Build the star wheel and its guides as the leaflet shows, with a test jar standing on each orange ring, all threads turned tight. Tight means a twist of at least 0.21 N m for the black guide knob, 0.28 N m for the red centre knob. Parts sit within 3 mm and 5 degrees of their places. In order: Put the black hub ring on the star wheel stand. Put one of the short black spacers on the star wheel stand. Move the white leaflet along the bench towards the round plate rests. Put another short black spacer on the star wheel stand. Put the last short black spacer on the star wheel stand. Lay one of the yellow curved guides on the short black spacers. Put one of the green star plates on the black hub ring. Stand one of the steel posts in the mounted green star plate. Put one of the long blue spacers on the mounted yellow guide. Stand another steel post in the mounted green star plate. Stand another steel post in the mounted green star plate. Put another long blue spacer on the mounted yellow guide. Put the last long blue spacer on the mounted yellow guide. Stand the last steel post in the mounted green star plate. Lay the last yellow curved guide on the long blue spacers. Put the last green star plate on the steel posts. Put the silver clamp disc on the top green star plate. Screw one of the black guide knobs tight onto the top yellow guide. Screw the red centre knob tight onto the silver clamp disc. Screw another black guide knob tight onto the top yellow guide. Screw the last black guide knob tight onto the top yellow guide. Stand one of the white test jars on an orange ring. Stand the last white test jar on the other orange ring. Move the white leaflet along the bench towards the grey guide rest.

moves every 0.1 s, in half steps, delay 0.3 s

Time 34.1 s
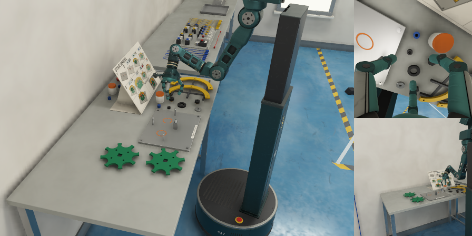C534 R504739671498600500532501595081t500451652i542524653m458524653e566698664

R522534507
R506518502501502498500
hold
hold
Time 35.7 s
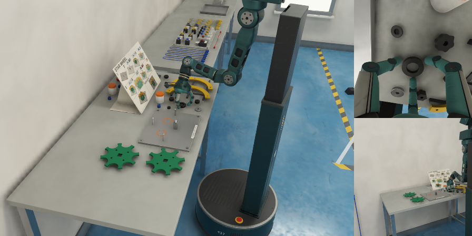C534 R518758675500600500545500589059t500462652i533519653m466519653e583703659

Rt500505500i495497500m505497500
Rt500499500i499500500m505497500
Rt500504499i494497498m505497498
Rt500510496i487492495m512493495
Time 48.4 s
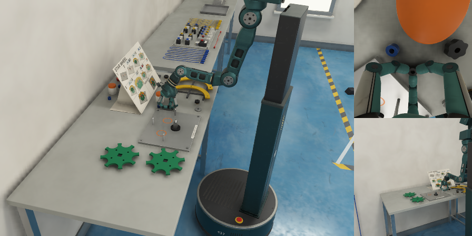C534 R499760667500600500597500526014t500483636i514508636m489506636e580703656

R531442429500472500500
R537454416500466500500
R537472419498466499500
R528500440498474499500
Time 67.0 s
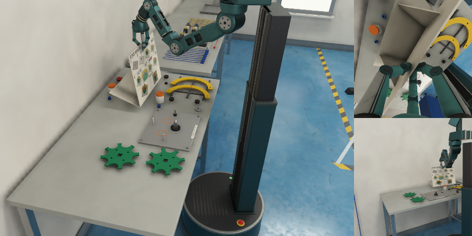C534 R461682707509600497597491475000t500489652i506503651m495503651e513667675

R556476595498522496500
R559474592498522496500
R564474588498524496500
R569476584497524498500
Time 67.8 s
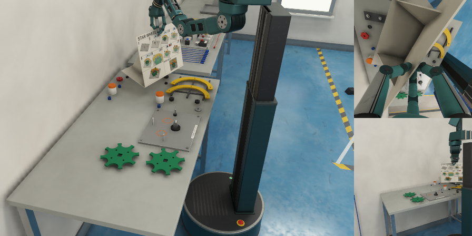C534 R483674746512599488582483446000t500489652i506503651m495503651e523649698

R564480548498518499500
R549484535498514499500
R527490518
hold
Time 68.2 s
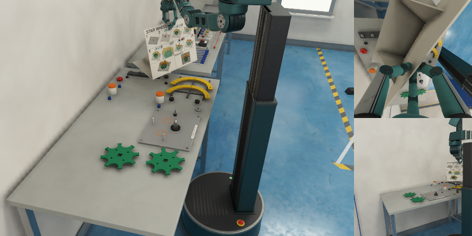C534 R500669761512598483572480434000t500489652i506503651m495503651e532640706

hold
hold
hold
hold
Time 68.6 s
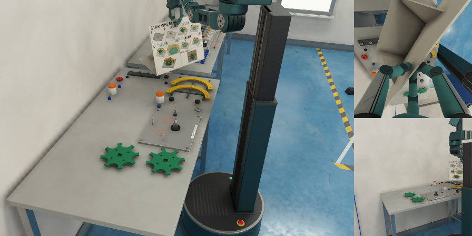C534 R506667766512598481568479429000t500489652i506503651m495503651e536636709

B499500502
B498500507
B496500514
B494500522
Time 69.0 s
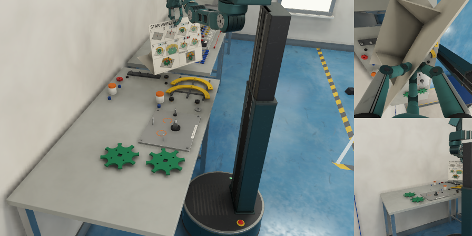C534 R506667765512598482568479430000t500489652i506503651m495503651e536636709

R499498497 B492500529
B490500536
R499498497 B488500543
B487499549
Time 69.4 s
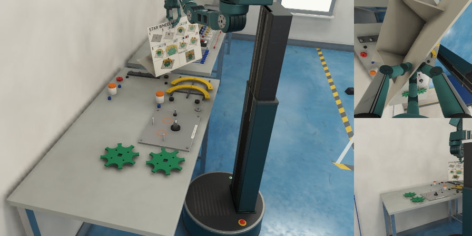C534 R502667762512598482570479432000t500489652i506503651m495503651e534636707

B485499555
R501496498 B484499561
B482499566
R501496498 B481499571
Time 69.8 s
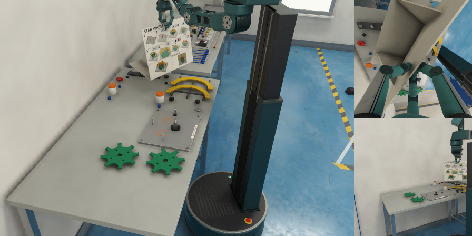C534 R491667750515598484579479442000t500489652i506503651m495503651e530636699

B480499575
B480498579
R501498498 B479498582
B478498584
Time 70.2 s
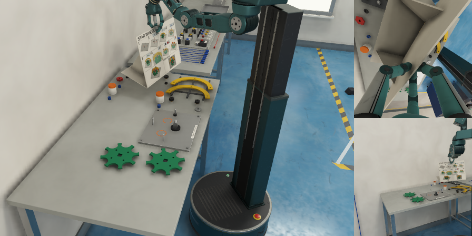C534 R478667729518598487588479458000t500489652i506503651m495503651e526636687

B478498584
B478498584
B478498584
B478498583
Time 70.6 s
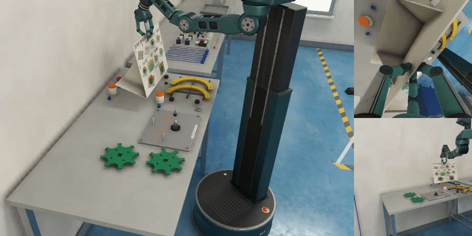C534 R467667700520598492596479481000t500489652i506503651m495503651e523636671

B479498582
B480498579
B480498576
B481498572
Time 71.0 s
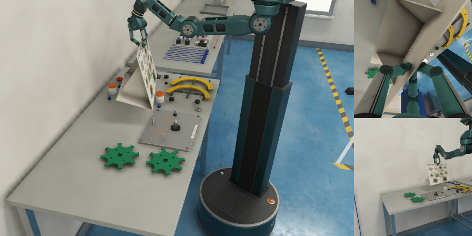C534 R464667669521598497598479505000t500489652i506503651m495503651e525636655

B483498568
B484498563
B485498557
R500498500 B487498551
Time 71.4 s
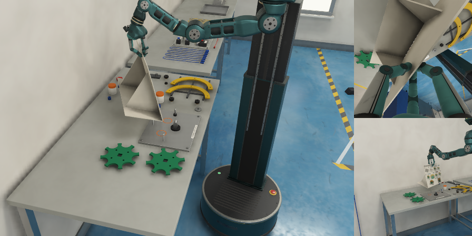C534 R467667640522598502594479528000t500489652i506503651m495503651e531636641

B489498544
R499498502 B490498538
B492499531
B494499523
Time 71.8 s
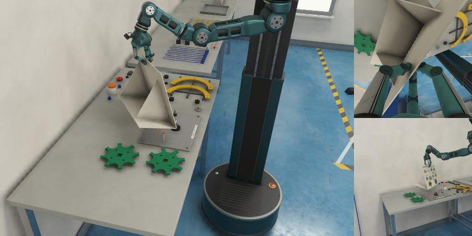C534 R475667620521598506587479543000t500489652i506503651m495503651e537636631

R501498503 B497499516
R501498503 B498499510
B502499504
B507499497
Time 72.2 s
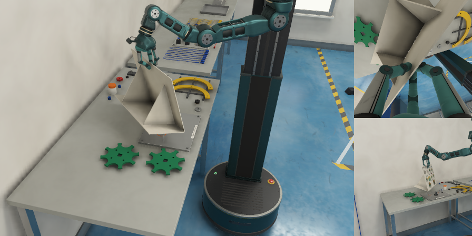C534 R480667610520598508583479551000t500489652i506503651m495503651e541636627

B515499491
B523499488
B530499486
B536499482
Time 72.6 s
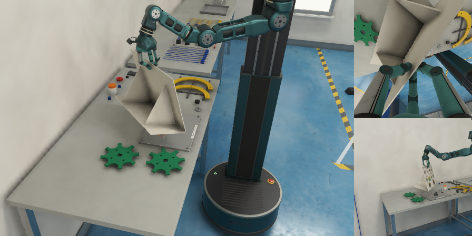C534 R480667610520598508583479552000t500489652i506503651m495503651e541636626

B543499477
R498498499 B549499471
B554499466
B559498461
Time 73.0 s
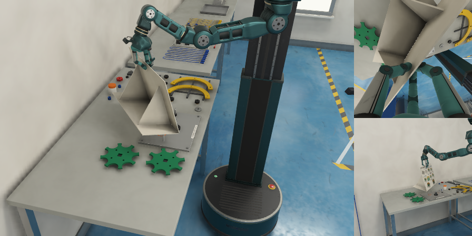C534 R474667608521598506586479546000t500489652i506503651m495503651e536636621

B563498456
R498498499 B567498453
B569498451
B572498447
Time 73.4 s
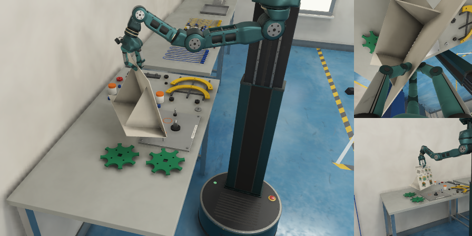C534 R463667605521598504591479535000t500489652i506503651m495503651e526636610

B573497444
B574497443
R501500503 B574497443
B573497444
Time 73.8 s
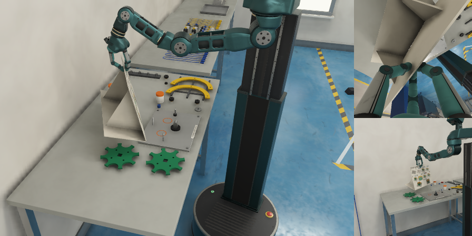C534 R448667602522598501595479521000t500489652i506503651m495503651e512636598

B572497443
B569497445
B566497447
B562497451
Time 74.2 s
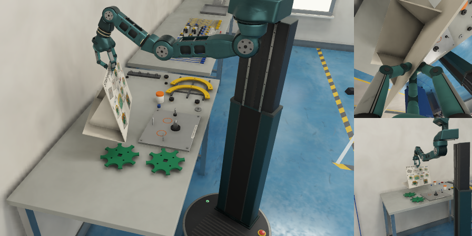C534 R433667602521598497598479505000t500489652i506503651m495503651e494636588

B558498455
R502496501 B553498459
B547498462
B541498467
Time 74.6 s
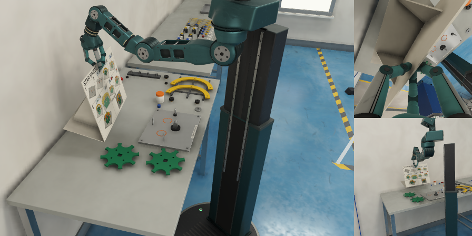C534 R419667606521598494597479490000t500489652i506503651m495503651e477636582

R503498502 B535499474
B528499480
B520499485
R504496498 B513500490
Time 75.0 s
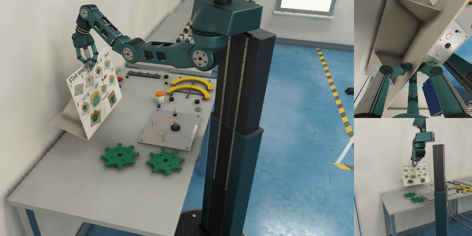C534 R409667609520598491595479479000t500489652i506503651m495503651e465636579

hold
hold
hold
hold
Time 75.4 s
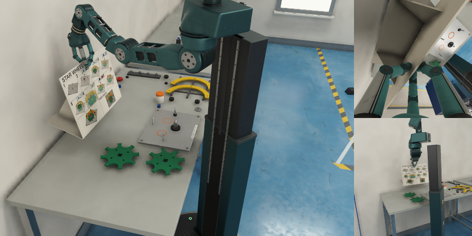C534 R404668610520598490594478474000t500489652i506503651m495503651e458636577

R500498500
hold
hold
hold
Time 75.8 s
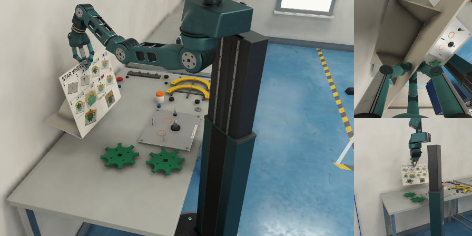C534 R404667611519598490594479474000t500489652i506503651m495503651e458636577

hold
R509506494501498503500
R514518486502498504500
R523530477504496505500
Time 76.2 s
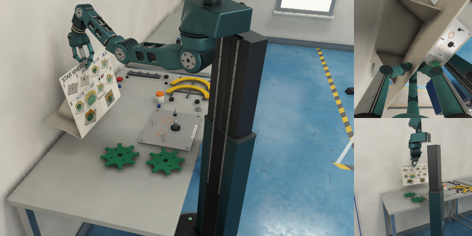C534 R404667611519598490594479474000t500489652i506503651m495503651e458636577

R529536471506496509500
R536544464505494511500
R540544462505494511500
R537536467504494508500
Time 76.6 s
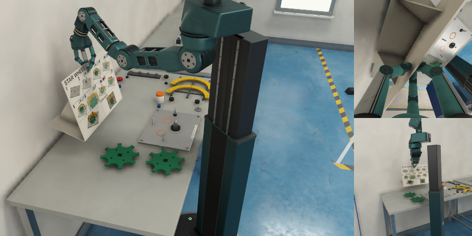C534 R407671608517598492595482475000t500489652i506503651m495503651e460645576

R528528473504496505500
R516514484503498502500
hold
R500498500
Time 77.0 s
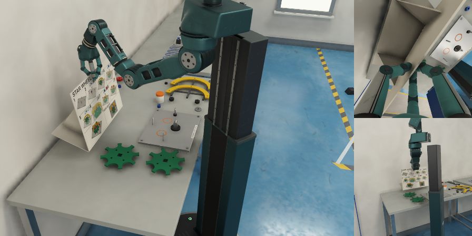C534 R414680601510599497597490479000t500489652i506503651m495503651e467664571

hold
R500500500
R500508500
R500520500
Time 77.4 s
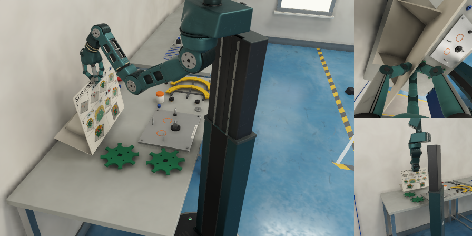C534 R416682599509600499597491479000t500489652i506503651m495503651e469667569

R500526500
R500526500499500502500
R500520500
R500516500
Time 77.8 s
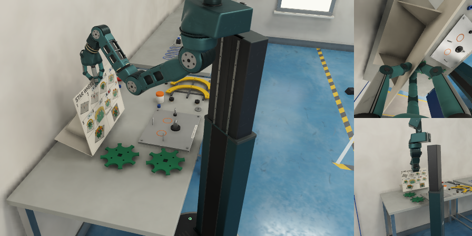C534 R416685600509600498597491479000t500489652i506503651m495503651e469668568

R501512498
R501510498
hold
R500500500
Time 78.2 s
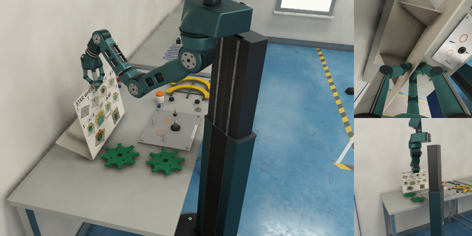C534 R415690600508600498597491479000t500489652i506503651m495503651e471671568

hold
hold
Rt500508496i490494494m510494494
R503498499t500499500i499500500m501500500
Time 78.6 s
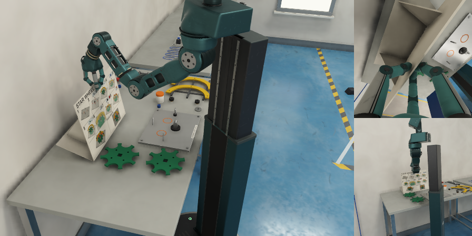C534 R415691599508600498597491479000t500489652i506503651m495503651e472672567

Ri501500500m499500500
Rt500499500i501501500m499501500
R500500500t500499499i501501499m499501499
R500500500t500498499i502501499m498501499
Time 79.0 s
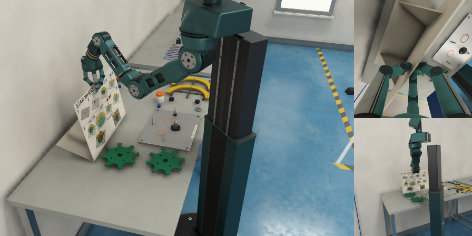C534 R415691600508600498597492479001t500487652i506504652m494503652e472672567

Rt500496499i506503500m494503500
Rt500495500m494504501
Rt500496500i505503501
Rm497502501
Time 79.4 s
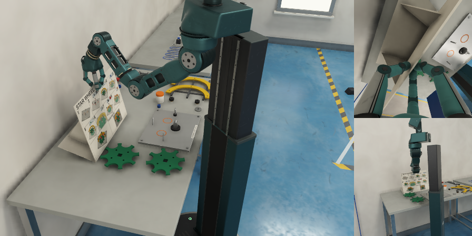C534 R416691600508600498598492479006t500485652i508505651m492505651e472672567

R493500500
R481504504
R469506506t500501500
R467506507t500502500
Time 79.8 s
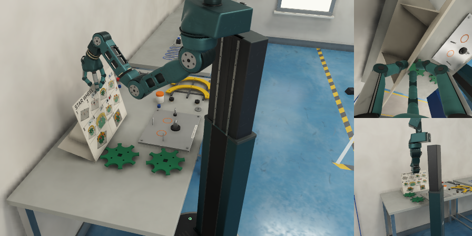C534 R416691600508600498598492479019t500479652i514508652m486508652e472672567

R467506507
R467506507t500502500
R468508505t500502500
R467510507t500502500
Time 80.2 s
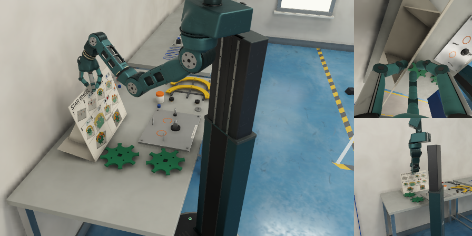C534 R410692601508600498597491479020t500479652i514508652m485508652e469669568

R467512507
R467512507t500502499
R468510508
R472510506
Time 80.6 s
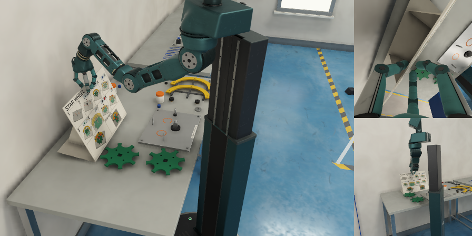C534 R403694602509600498597491479019t500480653i514508652m485508652e466664568

R477510506
R478510504
R478510504t500501500
R478512504
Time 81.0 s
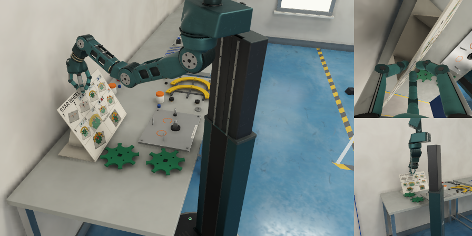C534 R396697604509600498597491479018t500481652i514508652m485508652e462658569

R482510502
R490506501
hold
Ri501500501
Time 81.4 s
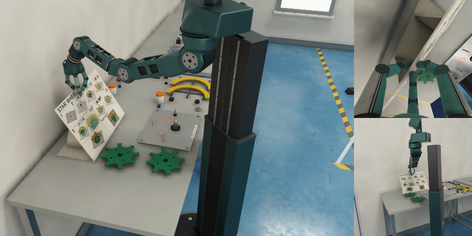C534 R392699605508600498597491479018t500482652i515508652m485509652e460653569

hold
Rt500494500i506503500m494504500
Rt500488500i510506500m487507500
Rt500486500i513507500m485509500
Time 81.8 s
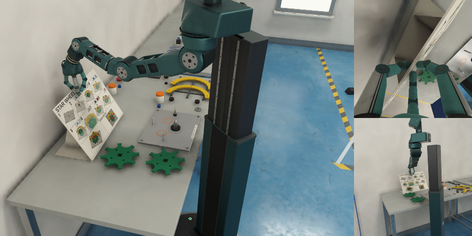C534 R391700605508600498598492479018t500482652i515509653m485509652e459652569

Rt500490500m490506500
Rm496502500
hold
R500492500
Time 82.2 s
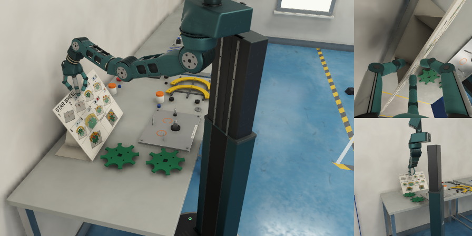C534 R391700605508600498598492479044t500470652i525515653m473516652e459652569

R500478500
R500466500
R500462500
R500464500
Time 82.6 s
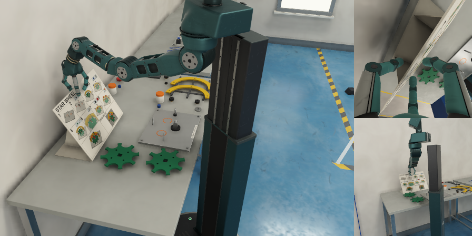C534 R391699605508600498598492479050t500467652i529517653m471517652e459652569

R500464500
R501472498
hold
hold
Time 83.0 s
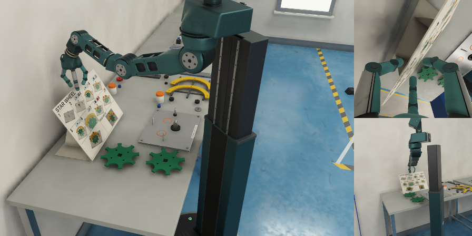C534 R391691605508600498598492479050t500467652i529517653m471517652e458650570

hold
Rt500497501i502501500m498501501
Rt500485504i513507503m487507503
Rt500469504i528516503m472516503
Rt500461501i538522500m463522500
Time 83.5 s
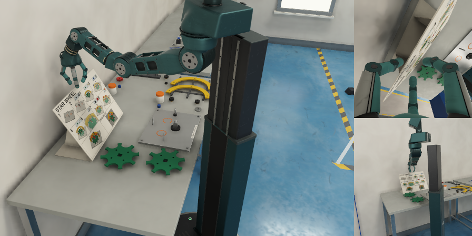C534 R391689605508600498598492479050t500467652i529517653m471517652e458648570

Rt500467497i532518497m468518497
Rt500478496i519511496
Rt500488497
hold
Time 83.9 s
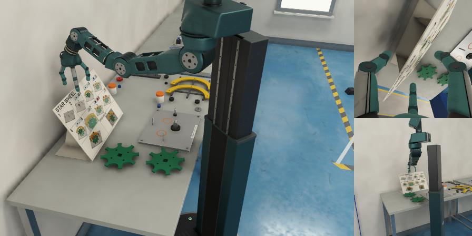C534 R391689605508600498598492479122t500431656i561535656m440535656e458648570

Rt500498499
Rt500501500
R500494486500496500500t500510500i495497500m504497500
R501486462500490500500t500513500i491495500m509495500
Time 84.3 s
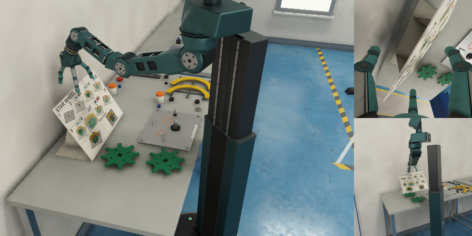C534 R391689605508600498598492479148t500414653i573542653m428542653e458648570

R500482432500482500500t500511500i491495500m509495500
R500486406498474499500t500508499i491495499m509495499
R498492388497468498500t500505499i491495499m509495499
R496496384498464496500t500505500i491495500m509495500
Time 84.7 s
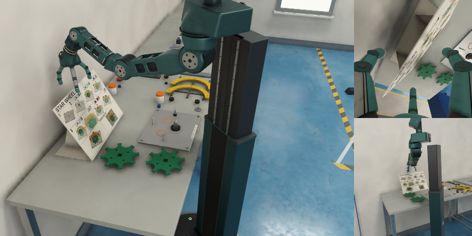C534 R391687600508600498598492484134t500425653i566538653m434538653e458650569

R494500383498462496500t500506500i490494500m510494500
R491502384498462496500t500507500i489494500m511494500
R492502386498462496500t500508500i490494500m510494500
R491504388498462499500t500508500i490494500m510494500
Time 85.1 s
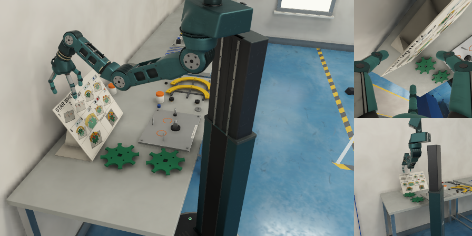C534 R390685577510600500599490508113t500433652i555532653m445532653e456657559

R493506392500460500500t500508500i490494497m510494497
R496506394500460500500t500508500i490494493m510494493
R501506397502460501500t500508500i490494489m510494489
R506508401502460501500t500510499i490494487m510494487
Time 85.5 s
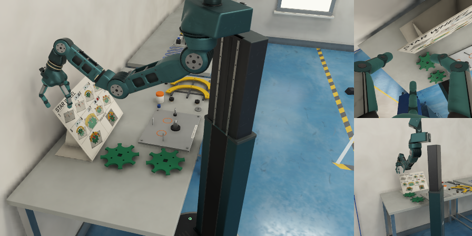C534 R388686553511599502593489535087t500443652i543525652m457525652e454660547

R510510406502460501500t500512493i496498493m504498493
R515510409502462504500t500512490i497498495m503498495
R517508413502462504500t500511487
R520510417502460504500t500508495i497498497m503498497
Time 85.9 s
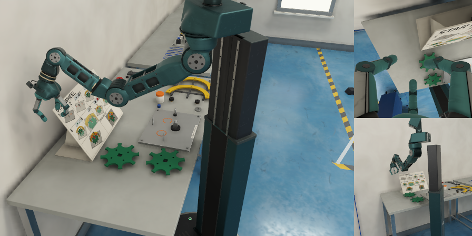C534 R389687532509599507579489561058t500454652i529517639m471517640e453662536

R520510420504460505500t500504502i492496496m508496496
R521510422504462505500t500497503i501500500m499500500
R523510426504462505500t500501495i502501501m498501501
R522512431504460505500t500501494
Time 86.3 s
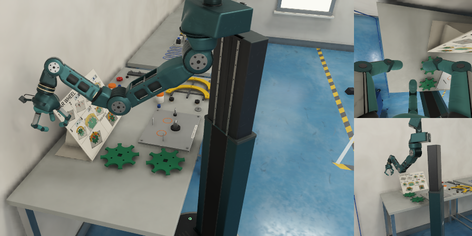C534 R392689514503599511558489580045t500468640i526515636m474515636e455666526

R520514434504460508500t500502496
R521512437504462508500t500500498
R518514440504462508500t500500499
R517516442507462507500
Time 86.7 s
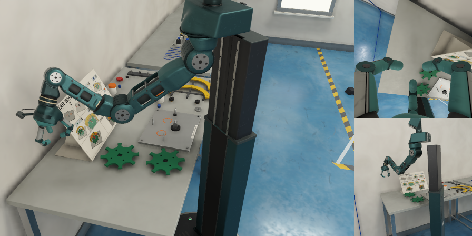C534 R396692499495599514534488593045t500468637i527515636m473515636e459669518

R518516445507462507500
R516516448506462509500
R514518450506462509500
R513518451508462510500
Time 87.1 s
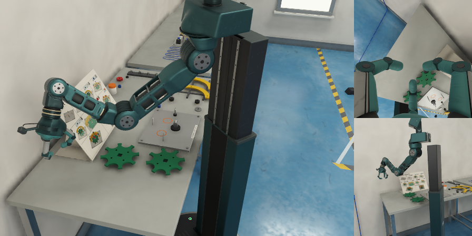C534 R400695486485598516507485599046t500468636i527515636m473515636e462672511

R511518455508462510500
R512520457507462512500
R511522459507464512500
R509522461508464510500
